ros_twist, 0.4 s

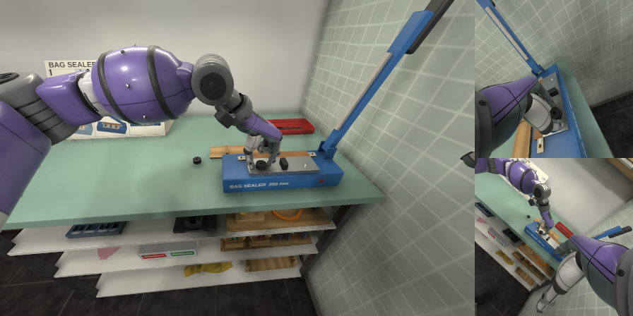R 338 -151 261, 0 0 -100, 80 60 -1, 96, tips 15 -12 123, 21 106 124, 4 106 125, -13 107 122. L 525 92 82, -1 1 -100, -61 80 1, 17, tips 16 -25 124, 15 -68 126, 6 -44 66, -10 -40 59. Base. Head 22 37. Camera 215 33 335, 74 30 -61, 37 -93 0

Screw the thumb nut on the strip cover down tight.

right_twist: {linear: {x: 0.000, y: 0.000, z: 0.000}, angular: {x: 0.00, y: 0.00, z: 0.00}}
right_gripper: {position: 0.096}
right_thumb: {thumb_x: 0.000, thumb_y: 0.000, thumb_z: 0.000}
right_index: {index_x: 0.000, index_y: 0.000, index_z: 0.000}
right_middle: {middle_x: 0.000, middle_y: 0.000, middle_z: 0.000}
right_ring: {ring_x: 0.000, ring_y: 0.000, ring_z: 0.000}
left_twist: {linear: {x: 0.001, y: 0.000, z: -0.001}, angular: {x: 0.00, y: -0.02, z: 1.93}}
left_gripper: {position: 0.019}
left_thumb: {thumb_x: -0.003, thumb_y: -0.001, thumb_z: 0.000}
left_index: {index_x: 0.000, index_y: 0.000, index_z: 0.000}
left_middle: {middle_x: 0.000, middle_y: 0.000, middle_z: 0.013}
left_ring: {ring_x: 0.000, ring_y: 0.000, ring_z: 0.014}
cmd_vel: {linear: {x: 0.000, y: 0.000}, angular: {z: 0.000}}
head: {pan: 0.00, tilt: 0.00}
